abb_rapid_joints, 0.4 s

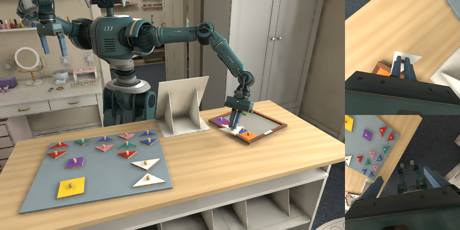R joints 119 10 -91 83 -62 97 -105, 416 18 405, 0 0 -100, 0 -100 0, 110. L joints 70 110 -121 59 -17 51 -96, 147 747 88, 46 -7 -88, -14 -99 0, 10. Torso joints 484. Base. Camera 1074 1006 613, -76 -47 -45, -51 86 -4
T_ROB_R: MoveAbsJ [118.8,10.1,-91.2,83.4,-62.2,96.9,-105.3], vmax, fine, tool0;
T_ROB_R: g_MoveTo 110.0;
T_ROB_L: MoveAbsJ [70.2,109.8,-121.3,58.8,-17.2,51.1,-95.6], vmax, fine, tool0;
T_ROB_L: g_MoveTo 10.0;
Set_torso [484.0];
Set_base [0.0,0.0,0.0];

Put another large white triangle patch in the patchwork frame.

T_ROB_R: MoveAbsJ [118.8,10.2,-91.2,83.5,-62.2,96.9,-105.3], vmax, fine, tool0;
T_ROB_L: MoveAbsJ [71.1,124.0,-127.3,69.3,-14.4,45.3,-98.0], vmax, fine, tool0;
T_ROB_L: g_MoveTo 0.0;
Set_base [-0.2,-0.2,0.0];
